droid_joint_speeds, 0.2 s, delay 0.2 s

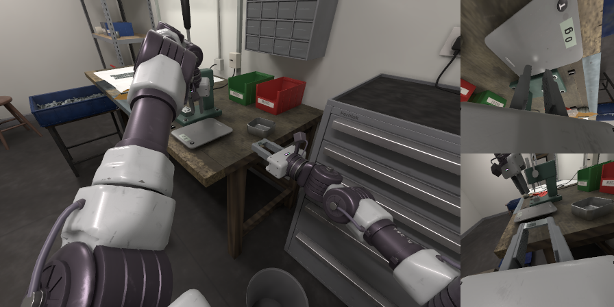R joints 74 -16 -87 55 -2 15 -108, 535 417 91, 7 100 0, 100 -7 0, 36. L joints 127 40 120 35 61 51 -132, 504 711 109, 18 20 -96, -73 68 0, 22. Torso joints 461. Camera 113 71 439, 54 61 -58, 75 -66 0

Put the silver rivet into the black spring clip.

[0.00, -0.01, 0.00, -0.01, 0.00, 0.00, 0.00, 0.99, -0.06, 0.09, -0.02, -0.20, 0.17, 0.01, 0.17, 0.79, 0.001]
